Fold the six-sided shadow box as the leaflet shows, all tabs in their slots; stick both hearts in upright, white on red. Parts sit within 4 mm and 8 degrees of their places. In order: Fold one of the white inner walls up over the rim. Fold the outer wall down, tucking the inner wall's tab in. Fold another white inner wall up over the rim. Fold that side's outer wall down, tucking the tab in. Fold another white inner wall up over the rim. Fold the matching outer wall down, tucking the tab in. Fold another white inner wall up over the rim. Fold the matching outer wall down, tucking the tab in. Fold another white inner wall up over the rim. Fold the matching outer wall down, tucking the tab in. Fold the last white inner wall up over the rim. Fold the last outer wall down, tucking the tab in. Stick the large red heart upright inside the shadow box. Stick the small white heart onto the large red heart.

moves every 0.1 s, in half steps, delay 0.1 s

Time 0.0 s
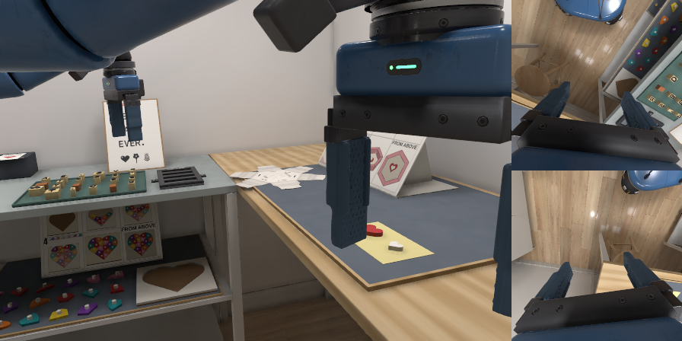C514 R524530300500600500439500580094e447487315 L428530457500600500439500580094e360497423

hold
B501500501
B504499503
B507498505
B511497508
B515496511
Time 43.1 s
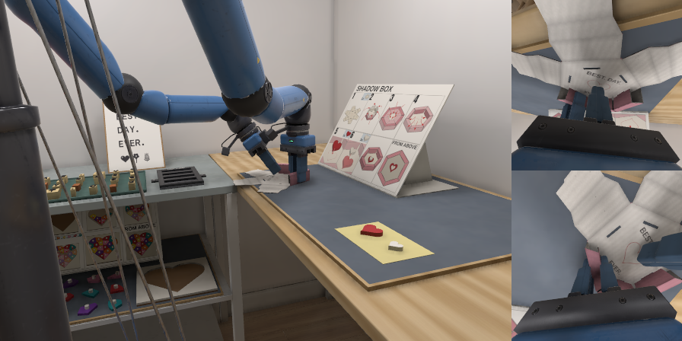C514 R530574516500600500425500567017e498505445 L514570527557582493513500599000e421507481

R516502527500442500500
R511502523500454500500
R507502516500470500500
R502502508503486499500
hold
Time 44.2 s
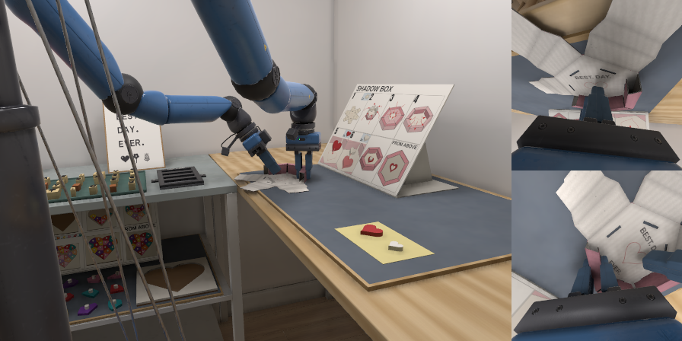C514 R533574522500600500404500529017e500500451 L514570527557582493513500599000e421507481

hold
R500500500
hold
R496484488 L500502500
R491458469 L503506499
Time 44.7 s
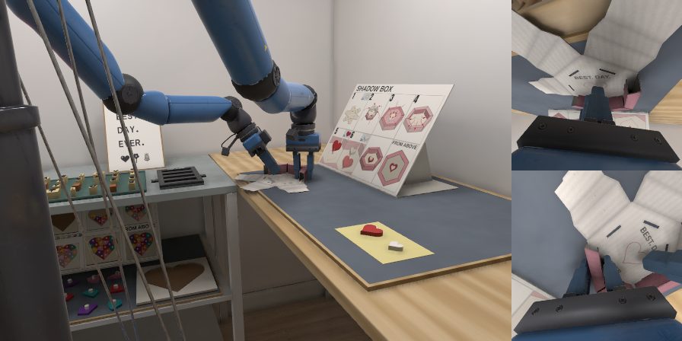C514 R533574522500600500404500529027e500500451 L514570527557582493513500599000e421507481

R490456444500516500500 L503508499
R489476427500546500500 L501508498
R489496415500568500500 L501508498
R491508412500578500500 L500510500
R494512411499582502500 L500512500
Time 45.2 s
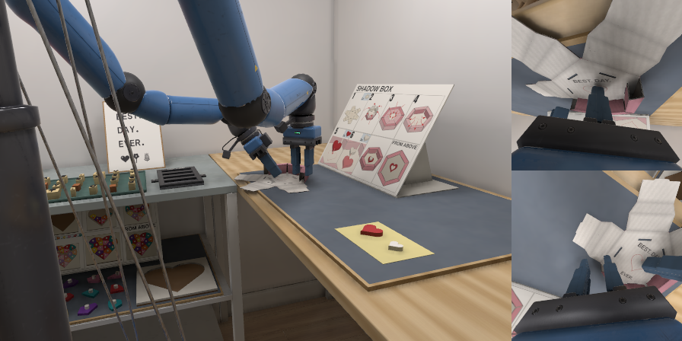C514 R530567504500600501422500562027e495512435 L515572527557582493513500599000e422506481

R492514410499582502500 L498512499
R493522423498570499500 L498514499
R495534443497552501500
R498536466499534502500
R501526487
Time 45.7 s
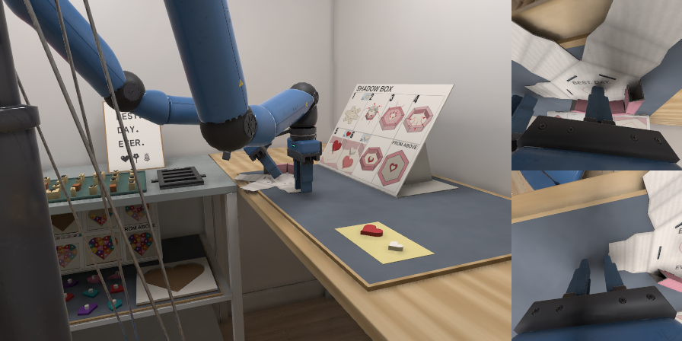C514 R528573484500600500474500597027e488520417 L515573527558581493513499599000e422505482

R501512498
hold
R501504503500500500500
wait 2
R498504511
R496502518500500500500
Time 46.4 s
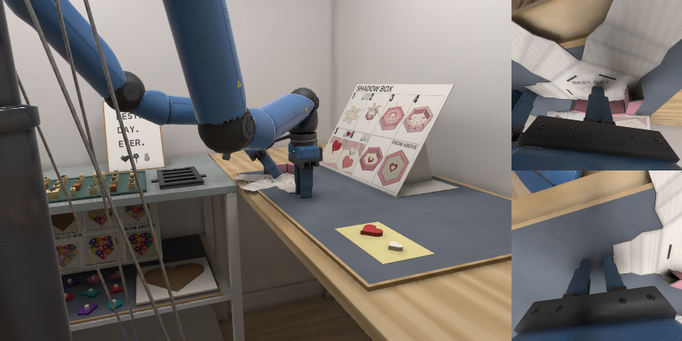C514 R528575483500600500477500597028e487520415 L515573527558581493513499599000e422505482

R497492517
R501482510
R499474513
R497472520
R496474526
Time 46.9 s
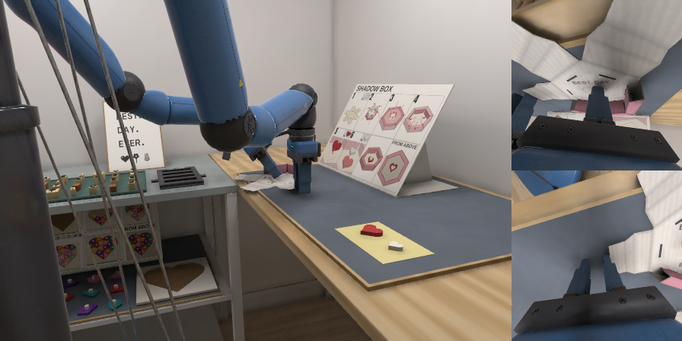C514 R528572485500600499478501597026e488520417 L515573527558582493513499599000e422505482

R495480530
R498488522
R500494507
R506504487
R508514472
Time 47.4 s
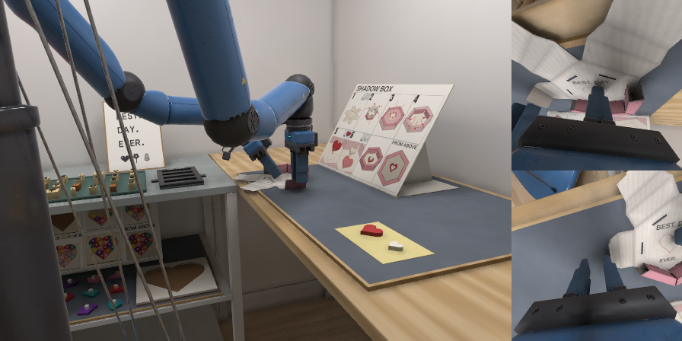C514 R527567490500600500477500597027e489519420 L515573527558581493513500599000e422505482

R508524472
R505532480
R503532495
R500524507
R498502518
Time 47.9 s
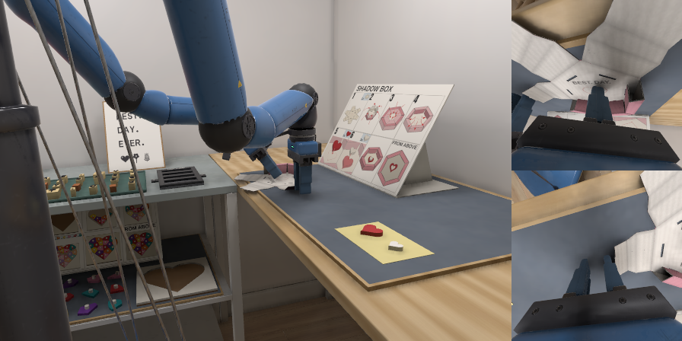C514 R528573484500600500477500597027e487520416 L515573527558581493513499599000e422505482

R497482524
R496480526
R496488526
R495504523
R497516517
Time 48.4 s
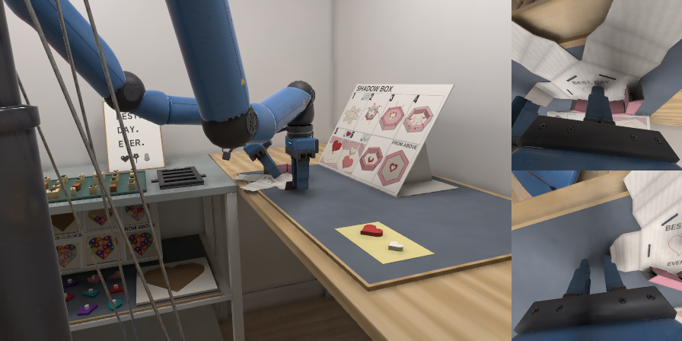C514 R527571489500600500477500597027e488519420 L515573527558581493513499599000e422505482

R500518507
R501512503
R502494504
R500478507
R498470515
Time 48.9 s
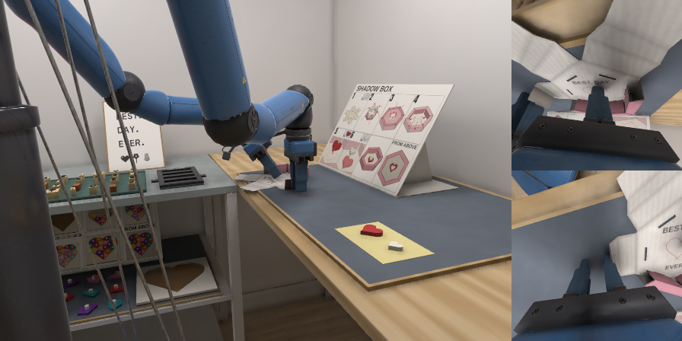C514 R526572491500600500477500597027e489518421 L515573527558581493513499599000e422505482

R496468521
R494470532
R493474538
R494482541
R492492540
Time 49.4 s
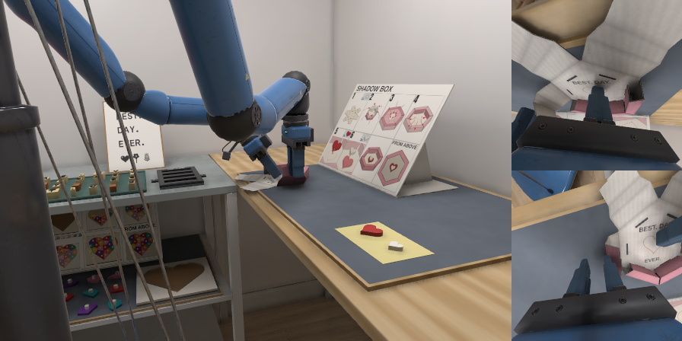C514 R525564497500600500477500597027e490516426 L515573527558581493513499599000e422505482

R493500538
R495506535
R497516524
R499524513
R503532499
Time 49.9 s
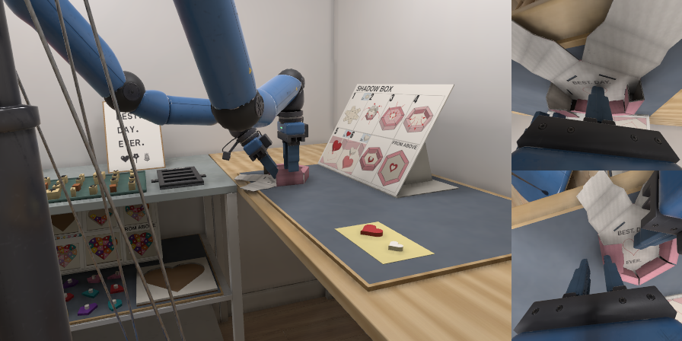C514 R523564507500600500477500597028e491513434 L515573527558581493513499599000e422505482

R505536489
R506518487510500504500
R506500487522500506500
R505486489529500506500
R504480493532500506500
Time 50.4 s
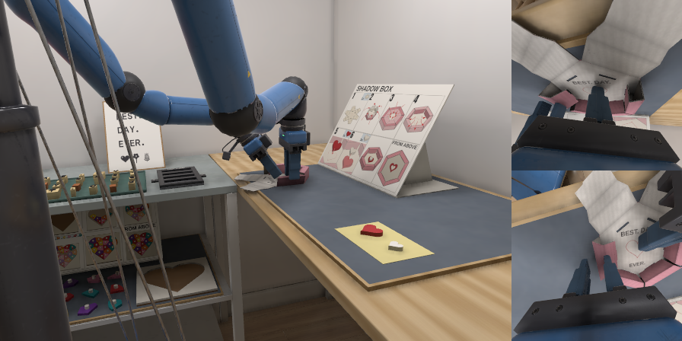C514 R523568505497600508478491597027e491516428 L515573527558581493513499599000e422505482

R503486495520500505500
hold
hold
R501502503
hold
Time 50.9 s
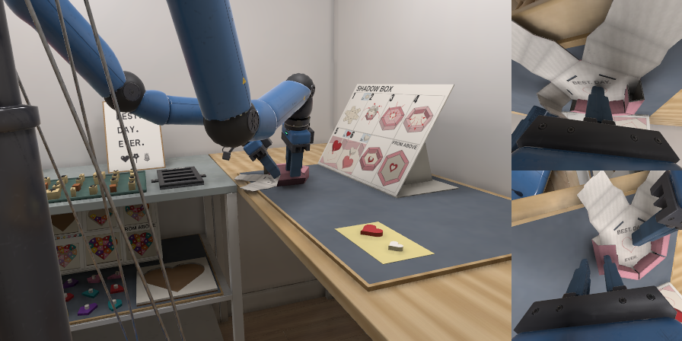C514 R524565503494597523478476595027e489519420 L515573527558581493513499599000e422505482

hold
hold
R503508499511502502500
R502516497518502504500
R501524498518500504500
R499526509514500504500
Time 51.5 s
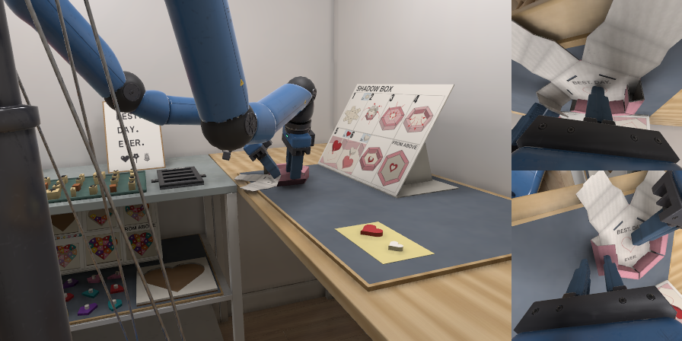C514 R524567503493594532479467592028e487520415 L515573527558581493513499599000e422505482

R497524517504500500500
R496520521497500498500
R497514524488500497500
R497508524480500497500
R496504521477500495500
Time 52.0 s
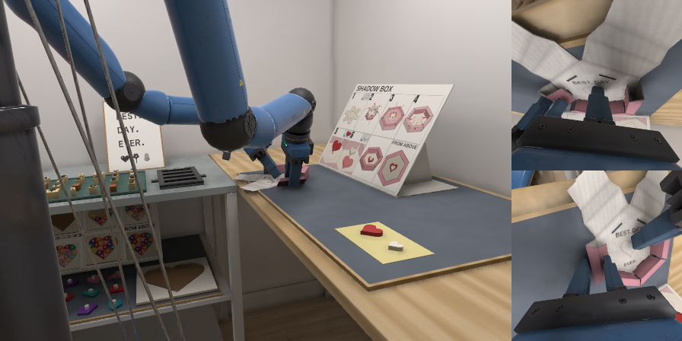C514 R523572507493594532479467592027e488519419 L515573527558581493513499599000e422505482

R497504517474500493500
R499500513471500494500
R500498512473500495500
R500498507482500496500
hold
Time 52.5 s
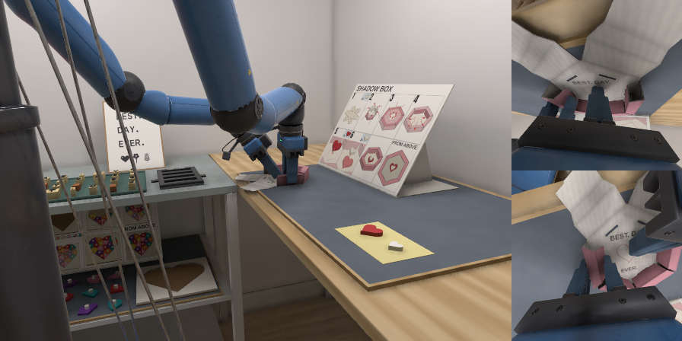C514 R522572511499600506478493597028e491513435 L515573527558581493513500599000e422505482

hold
hold
hold
hold
R502500501500500500490
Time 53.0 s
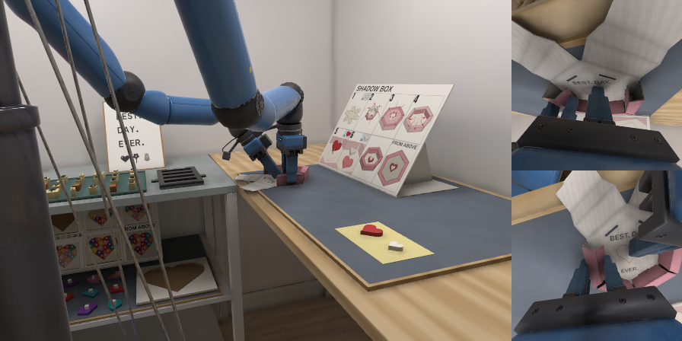C514 R522572511499600505478495597028e491513435 L515573527558581493513499599000e422505482

R502500501500500500490
R502502501500500500487
hold
hold
hold
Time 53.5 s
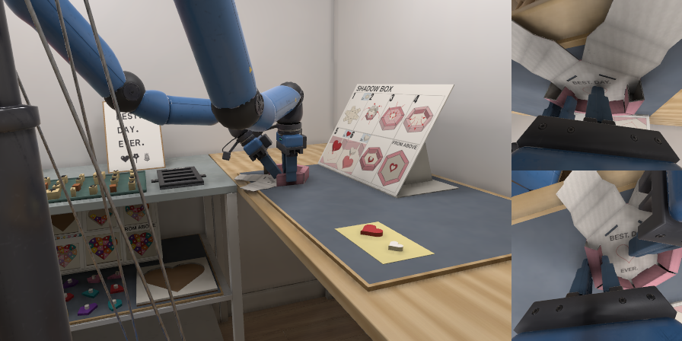C514 R522572511499600506478494597020e491513434 L515573527558581493513499599000e422505482

hold
R502508501496500500500
R502514501491500499500
R502520501491500499500
R502526501493500500500 L498512499
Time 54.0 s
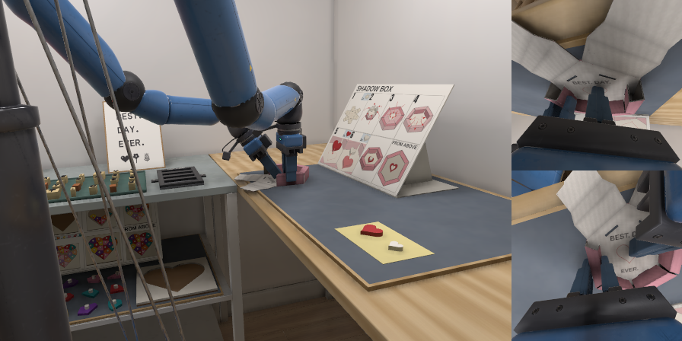C514 R522572511500600502478498597019e492511437 L515573527558581493513499599000e422505482

R502526501496500500500 L498506499
L498500499
R502508501 L498492499
R502504501500498500500 L500484500
R508502503500484500500 L502486501
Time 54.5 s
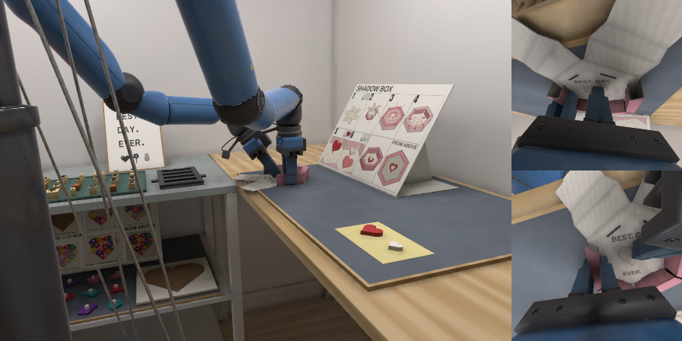C514 R522574511500600499477501597017e492511437 L514571527557582493513500599000e421506481

R517502506502468501500 L502490501
R524502510502454501500 L500496500
R528502515500442500500
R530502523500432500500 L499500502
R530502531500428500500
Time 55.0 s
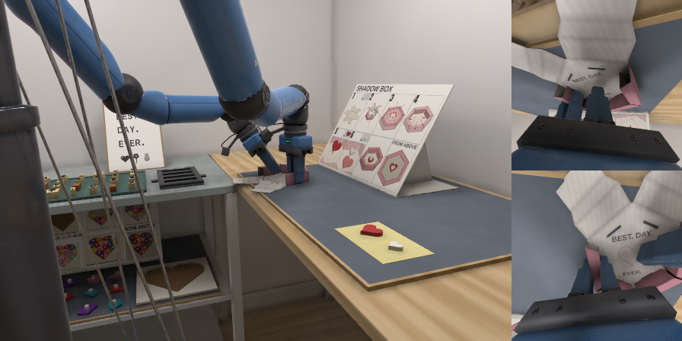C514 R527574513500600500441500581018e495509440 L514570526557582493513500599000e421506481

R526502530500430500500
R520502529501436498500
R513502525501448498500
R507502519500462500500
R503502511502478501500
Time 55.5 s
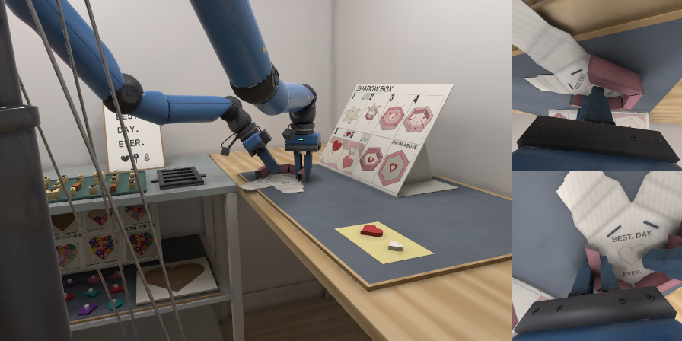C514 R533574521500600499405500532017e500500450 L514570527557582493513500599000e421506481

hold
hold
R500500500500500500500
hold
hold
hold
R500500500500500500510
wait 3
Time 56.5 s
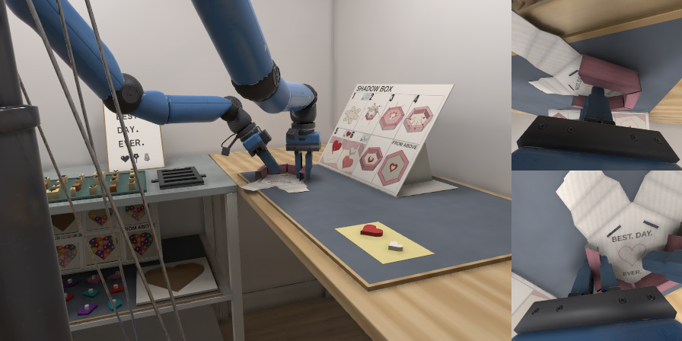C514 R533574522500600500404500528017e500500451 L514570527557582493513500599000e421506481

hold
hold
R498498499
R494478482500502500500 L501504498
R489454460500504500500 L501508498
R488460439500526500500 L501508498
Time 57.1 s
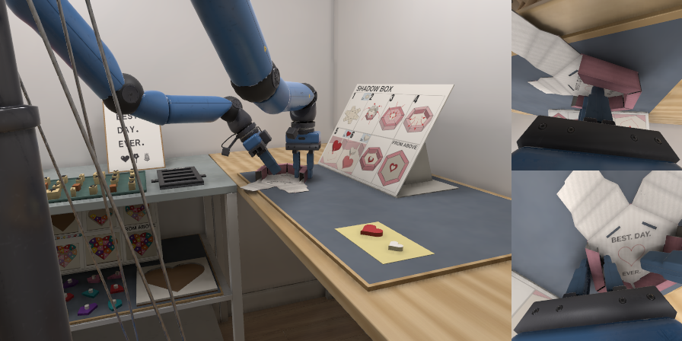C514 R533572520500600500404500529027e500502449 L514570527557582493513500599000e421506481

R489484423500554500500 L501508498
R490502414500572500500 L500510500
R491510412500580500500 L498510499
R491514412499582502500 L498510499
R493514413497580501500 L500512500
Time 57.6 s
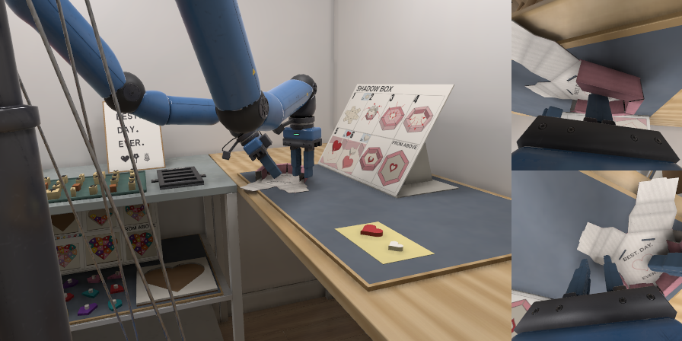C514 R530568497500600501436499577027e491517425 L515573527557582493513500599000e421506481

R495524429498566499500 L500514500
R497538449500548500500
R500534474499526502500
R501520494
R500510500498502499500
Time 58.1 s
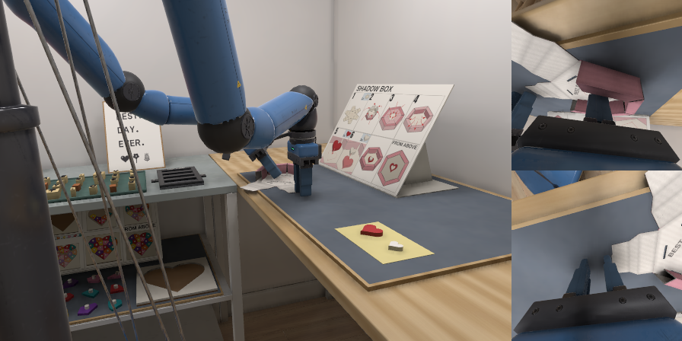C514 R528574483500600500477500597027e487520415 L515573527557582493513499599000e422505481

hold
hold
R501504510
R498502518
R498492518
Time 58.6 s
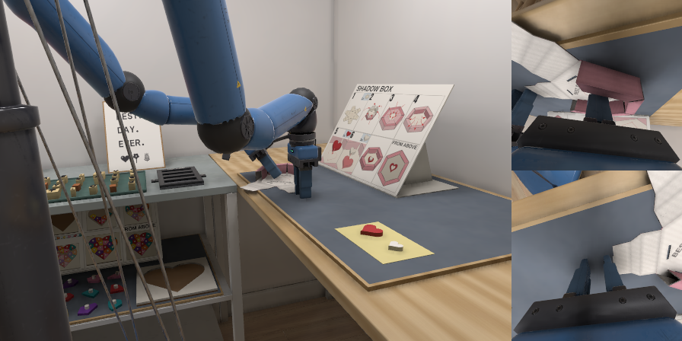C514 R528575483500600500478500598027e487520416 L515573527557582493513499599000e422505482

R501482510
R501474514502498501500
R500472519
R498474527
R496480533
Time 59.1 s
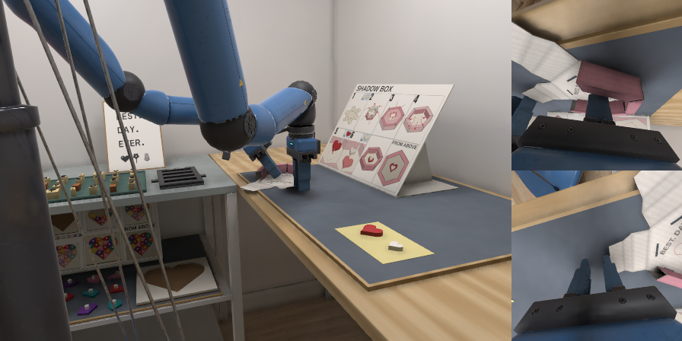C514 R527570486500600499477501597026e488519418 L515573527557582493513499599000e422505482

R497488524
R501494510
R506504490
R510514473
R508524472
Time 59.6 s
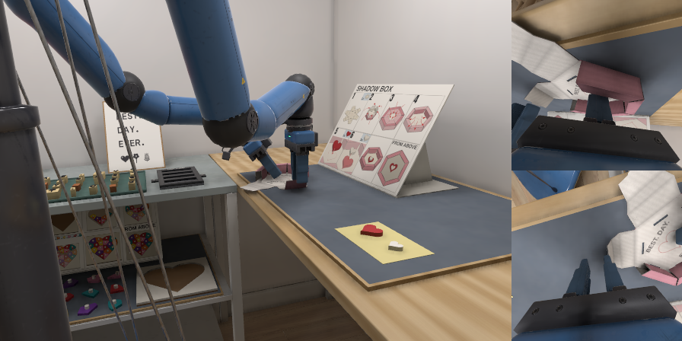C514 R527568487500600500477500597027e488520418 L515573527557582493513500599000e422505482

R506532478
R503532495
R501526510
R498504518
R496482521
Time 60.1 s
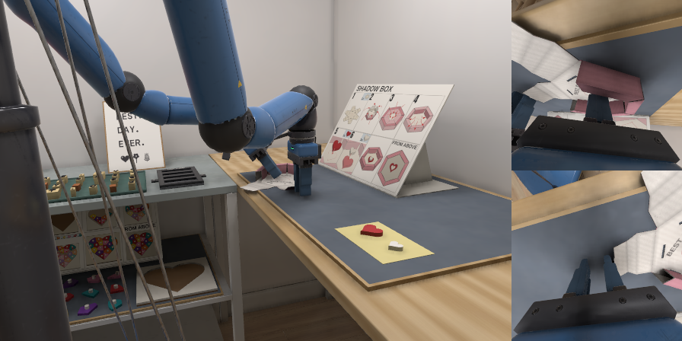C514 R528575485500600500477500597027e487520417 L515573527557582493513500599000e422505482

R496478526
R495488527
R497504524
R498516518
R499518509
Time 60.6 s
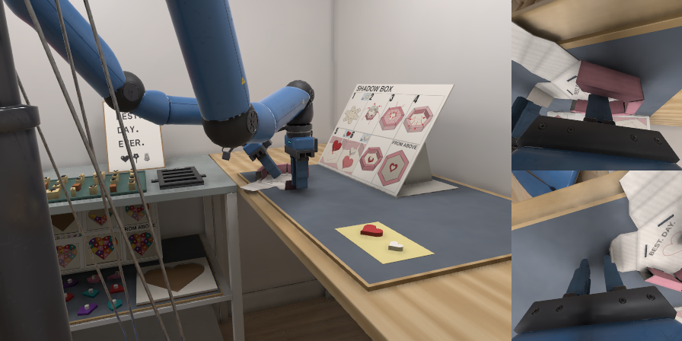C514 R526572490500600500477500597027e489519421 L515573527557582493513500599000e422505482

R501512503
R501496503
R500480507
R499470516
R498468522
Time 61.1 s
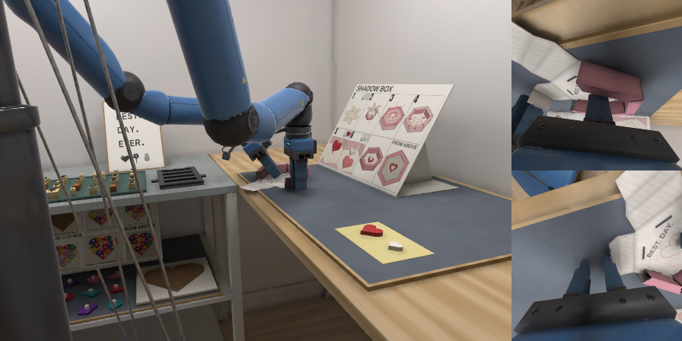C514 R526571491500600500477500597027e489518421 L515573527557582493513500599000e422505482

R494470532
R493474538
R494482541
R494492541
R494500541
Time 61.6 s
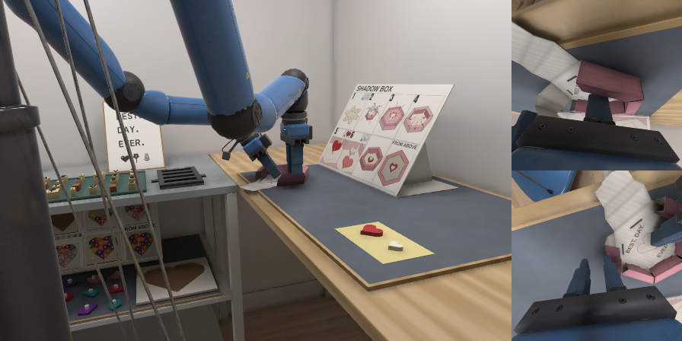C514 R524563500500600500477500597027e491515430 L515573527557582493513499599000e422505482

R494506536
R497516524
R499526513
R503532499
R506538487499500502500
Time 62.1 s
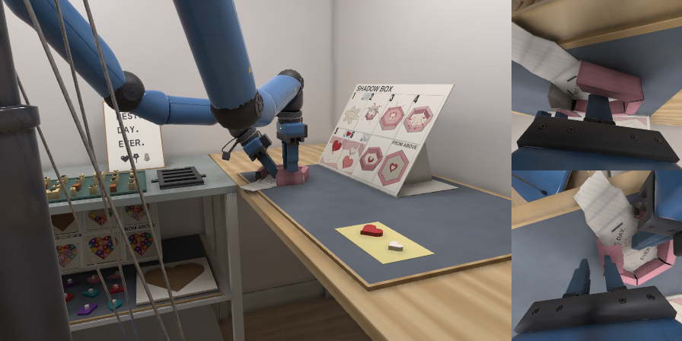C514 R522565507500600501477499597028e491513434 L515573527558581493513499599000e422505482

R508526484508500503500
R507504485520500505500
R506488487529500506500
R505480491531500507500
R502486497520500505500
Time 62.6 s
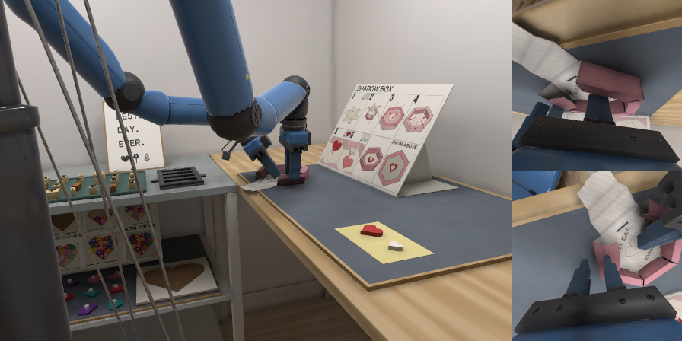C514 R523567504497599515477485596027e490517424 L515573527557582493513500599000e422505482

hold
hold
hold
hold
hold
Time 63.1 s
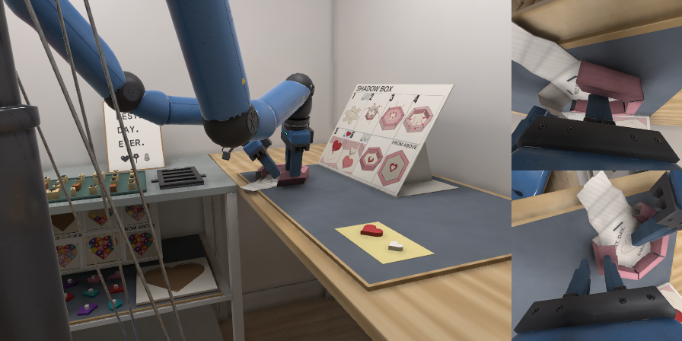C514 R523565503494597524478476594027e489519420 L515573527557582493513500599000e422505481

R504510498508500503500
R504518498518500504500
R502524501518500504500
R499526509514502504500
R498526515
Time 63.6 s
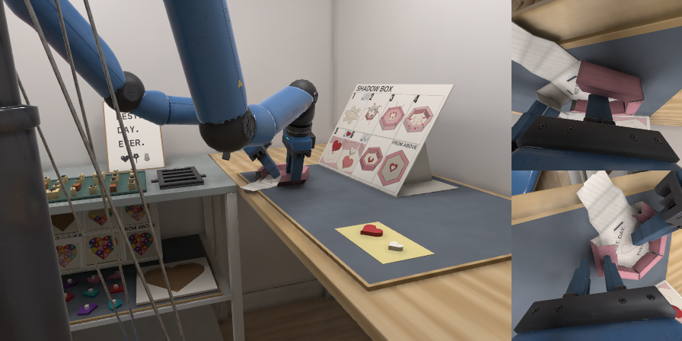C514 R524568503492594533478466591027e487520415 L515573527557582493513500599000e422505482

R496520521496500500500
R497514524488500497500
R497508524482500496500
R497506520475500494500
R498502518473498495500
